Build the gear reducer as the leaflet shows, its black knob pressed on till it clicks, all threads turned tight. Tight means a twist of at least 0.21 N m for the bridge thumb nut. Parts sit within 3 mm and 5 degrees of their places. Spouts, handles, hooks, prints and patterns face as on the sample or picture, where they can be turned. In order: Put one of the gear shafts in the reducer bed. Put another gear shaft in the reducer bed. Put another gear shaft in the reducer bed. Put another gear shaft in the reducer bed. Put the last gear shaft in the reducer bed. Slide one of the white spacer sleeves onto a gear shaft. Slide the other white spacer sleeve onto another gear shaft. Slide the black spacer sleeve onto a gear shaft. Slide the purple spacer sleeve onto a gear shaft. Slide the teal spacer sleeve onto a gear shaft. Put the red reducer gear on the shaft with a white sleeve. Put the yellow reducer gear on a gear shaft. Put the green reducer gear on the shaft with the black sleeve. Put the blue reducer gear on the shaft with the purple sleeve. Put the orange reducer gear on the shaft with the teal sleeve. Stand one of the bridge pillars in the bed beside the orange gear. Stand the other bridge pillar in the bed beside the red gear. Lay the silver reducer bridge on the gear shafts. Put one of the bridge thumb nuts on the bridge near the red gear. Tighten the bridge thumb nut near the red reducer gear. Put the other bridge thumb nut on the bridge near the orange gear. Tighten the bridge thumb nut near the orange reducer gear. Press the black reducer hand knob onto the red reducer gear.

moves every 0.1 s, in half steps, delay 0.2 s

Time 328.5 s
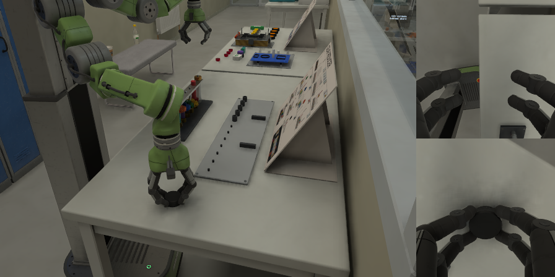C530 R472635416500600500402500482021t519481645i518519646m482519646r482480646e418566470 L481596646500600500595500469059t518538638i518463638m482462638r482538638e434551588

R520468542
R526472554
R530476560
R526482554
R523486546
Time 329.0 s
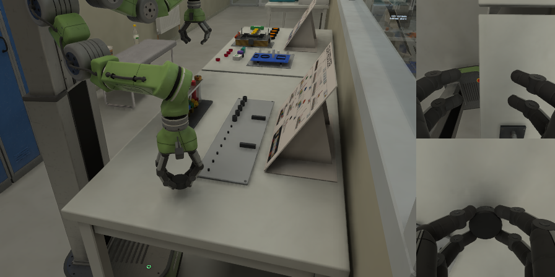C530 R477627426500600500402500482021t519481645i518519646m482519646r482480646e416565473 L481596646500600500595500469059t518538638i518463638m482462638r482538638e434551588

R528484555
R535480569
R540478582
R545476589
R546476591
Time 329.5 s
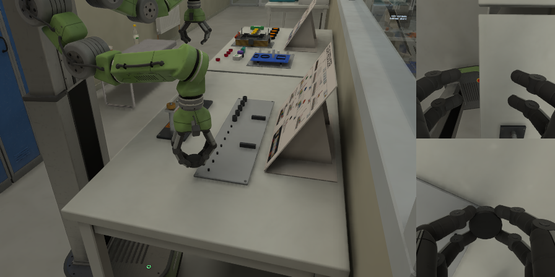C530 R486623443500600499402500482021t519481645i518519646m482519646r482480646e416564475 L481596646500600500595500469059t518538638i518463638m482462638r482538638e434551588

R543476592
R535476595
R526474598
R511476600
R497476602
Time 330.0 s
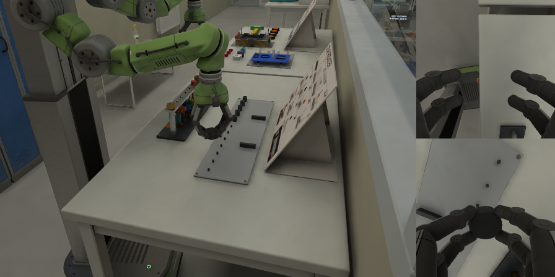C530 R498616472500600499402500482021t519481645i518519646m482519646r482480646e422563476 L481597646500600500595500469059t518538638i518463638m482462638r482538638e434551588

R485478601
R477480599
R472480599
R472480599
R472480599
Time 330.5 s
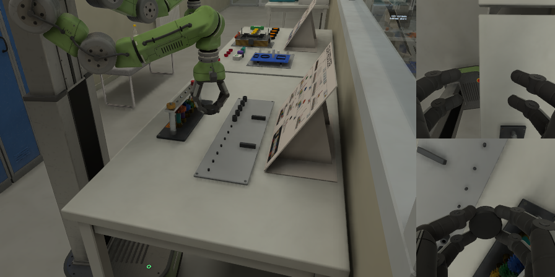C530 R494610500500600499402500482021t519481645i518519646m482519646r482480646e421562480 L481597647500600500595500469059t518538638i518463638m482462638r482538638e434551588

R472480599
R475482594
R477482584
R479486570
R480488557
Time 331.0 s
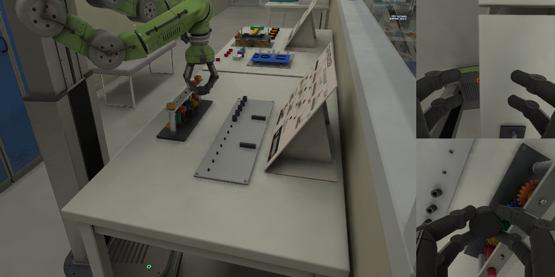C530 R488605527500600499402500482021t519481645i518519646m482519646r482480646e425561486 L481597647500600500595500469059t518538638i518463638m482462638r482538638e434551588

R484488550
R484490550
R482490562
R481492570
R483496556
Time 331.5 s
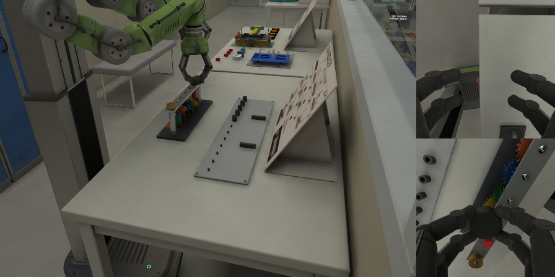C530 R484602541500600499402500482021t519481645i518519646m482519646r482480646e427560491 L481597646500600500595500469059t518538638i518463638m482462638r482538638e433551588

R487502534
R493504515
R497506501
hold
R497500497
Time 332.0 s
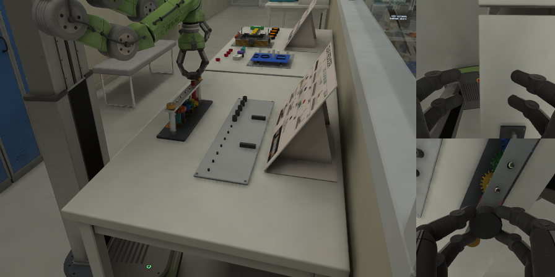C530 R481603552500600500402500482021t519481645i518519646m482519646r482480646e430560497 L481597647500600500595500469059t518538638i518463638m482462638r482538638e433551588

Re500486500
Ri501480492m501479492r501523491
hold
Rt499518492i501473487m501473487r501529486
R498504499500502500500t499531482i501456471m501456471r501545470
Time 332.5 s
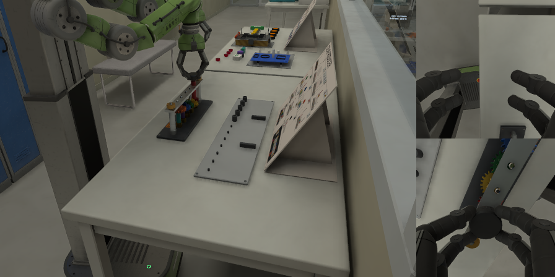C530 R481603552500600500402500482021t519481645i518519646m482519646r482480646e430559497 L481597647500600500595500469059t518538638i518463638m482462638r482538638e434551588

R498512499t499539474i501447457m501447457r501553456
R498514499i501447456m501447456r501553455
R498512499
R498512499
R497512497i501447456m501447456
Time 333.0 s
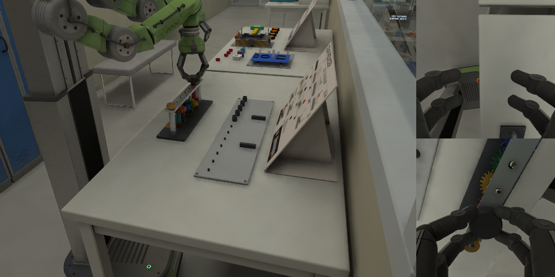C530 R481606552500600500402500483019t519483644i518518645m482519645r482481645e430560497 L481597646500600500595500469059t518538638i518463638m482462638r482538638e433551588

R497512497
R497514497
R495518496
R496524494
R496530494t499538474r500553457
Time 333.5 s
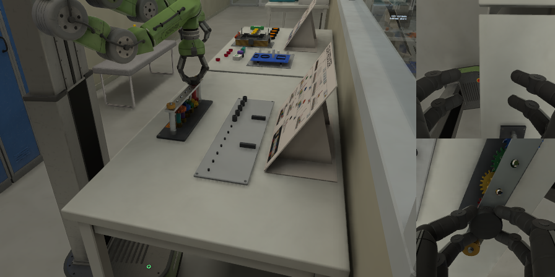C530 R481608552500600500402500483019t519483644i518518645m482519645r482481645e430562497 L480596646500600500595500469059t518538638i518463638m482462638r482538638e433551588

R495532491
R495538491
R495542491
R495542491
R495542491497500501500t496534476i500448458m500448457
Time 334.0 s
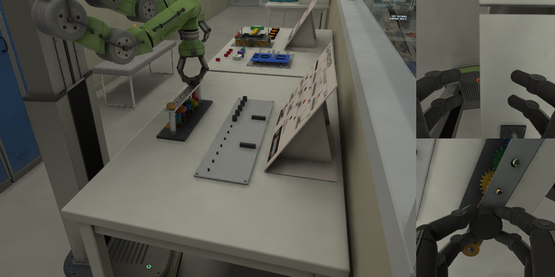C530 R481608552501600502401501483015t522487643i518518644m482518644r482481644e430562497 L480596646500600500595500469059t518538638i518463638m482462638r482538638e434551588

hold
hold
R497532492
R498520495
R498510495
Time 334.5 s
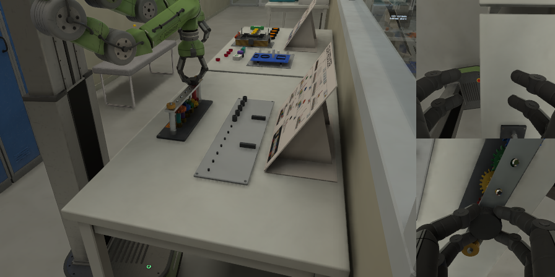C530 R481608552501600502401501483014t522487643i518518644m482518644r482481645e429562496 L480596646500600500595500469059t518538638i518463638m482462638r482538638e434551588

R498500495
R500492496
R499486497
R499486497
hold
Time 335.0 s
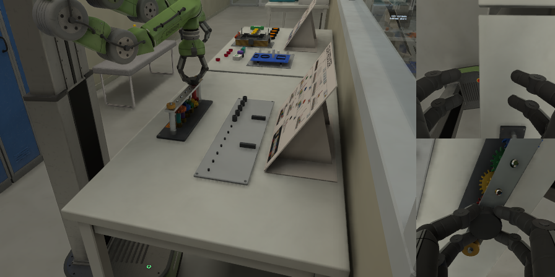C530 R481607552499600501401499483014t522487643i518518644m482518645r482481645e429562497 L481597647500600500595500469059t518538638i518463638m482462638r482538638e434551588

hold
hold
R499502497
R499508497
R499510497
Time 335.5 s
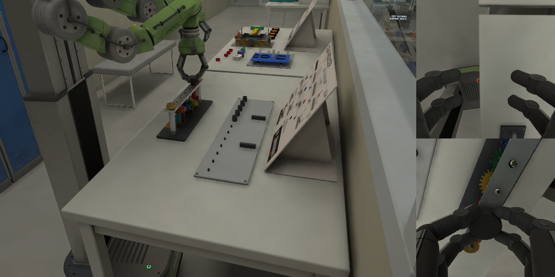C530 R481606552499600501401500483014t522487643i518518644m482518645r482481645e430561497 L481596647500600500595500469059t518538638i518463638m482462638r482538638e433551588

R499506497t497533477i500449458m500448458r500553458
Rt497525485i500458473m500458473r500543472
Rt497504498i500485494m500485494r500517494
Rt498487503i500508501m500508501r500493501
Rt498483504i500513502m500511502r500490502
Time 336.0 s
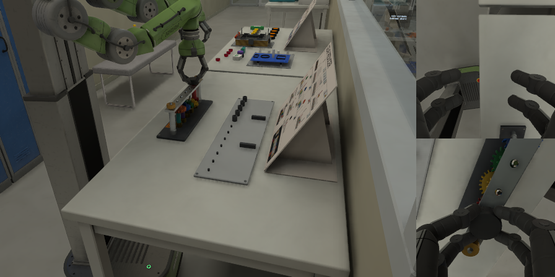C530 R481608552500600501401500483015t522487643i518517644m482518645r482480645e429562497 L481596647500600500595500469059t518538638i518463638m482462638r482538638e433551588

Rt498483503i500514502m500513502r500490501
Rt497491502r500493501
Rt498499500i500502500m500502500r500498500
Ri500499500r500501500
Rt500503499m500498500
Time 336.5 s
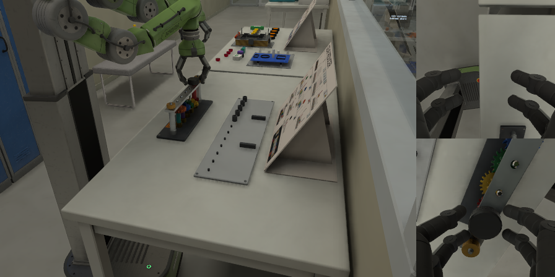C530 R481608552500600500401500483047t518468647i518531646m482531647r482470647e429562497 L481597647500600500595500469059t518538638i518463638m482462638r482538638e434551588

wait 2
R497482497 Lt500505508i500494508m500495508r500505508
R494464493t500497500i500503500m500503500r500497500 Lt500511509i500488509m500489509r500511509
R484450477t500491500i500509500m500509500r500491500 Lt500516507i500484507m500485507r500515507
R469446462t500486500i500514500m500514500r500486500 Lt500515502i500486502m500486502r500514502
R459448450t500483500i500517500m500517500r500483500
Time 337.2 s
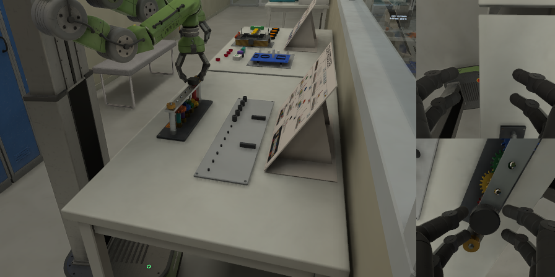C530 R480603551500600500401500483045t518470646i518530646m482530647r482470647e428559495 L481597647500600500595500469076t518546646i518454645m482454646r482546646e433551588

R455454444t500482500i500518500m500518500r500482500 Li500495500
R462464449t500485500i500516500m500516500r500484500 Lm500498500
R470472460i500511500
R478480470
R485488480
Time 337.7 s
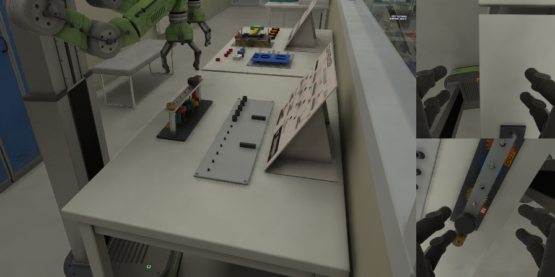C530 R471591539501600501401501483090t518446646i518552647m482552647r482448647e420555487 L481596646500600500595500469100t518558646i518442646m482443646r482557646e434551588

hold
Rr500499500
hold
hold
R497498497
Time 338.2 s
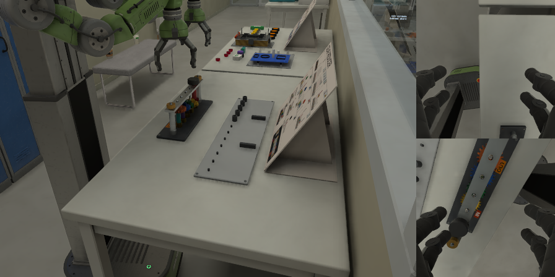C530 R468588535500600500401500483099t518443646i518558647m482557647r482443647e417552483 L481597647500600500595500469100t518558646i518442647m482442646r482557646e434551588

Re498486499
hold
L497498497
hold
hold
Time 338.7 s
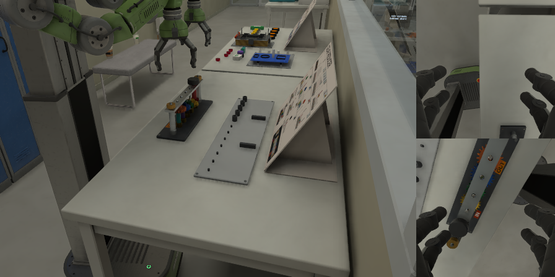C530 R468588535500600500401500483099t518443646i518558647m482557647r482442647e417551483 L481597646500600500595500469100t518558646i518442647m482442646r482557646e433551588

hold
hold
hold
hold
hold
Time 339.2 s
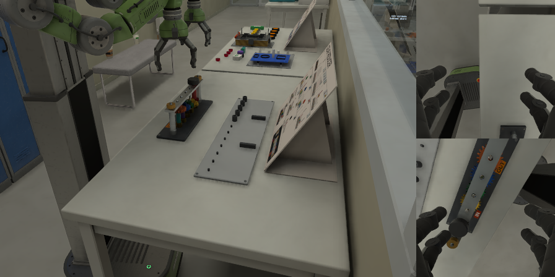C530 R468588535500600500401500483099t518443646i518558647m482557647r482442647e417551483 L481597646500600500595500469100t518558646i518442647m482442646r482557646e433551588

hold
hold
hold
hold
hold
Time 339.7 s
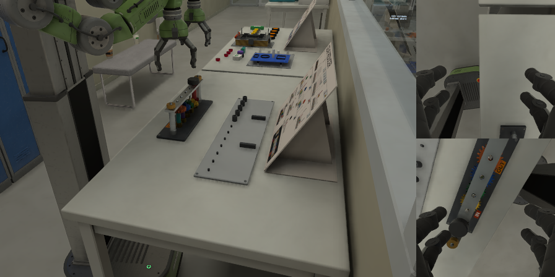C530 R468588535500600500401500483099t518443646i518558647m482557647r482442647e417551483 L481597646500600500595500469100t518558646i518442647m482442646r482557646e433551588

done
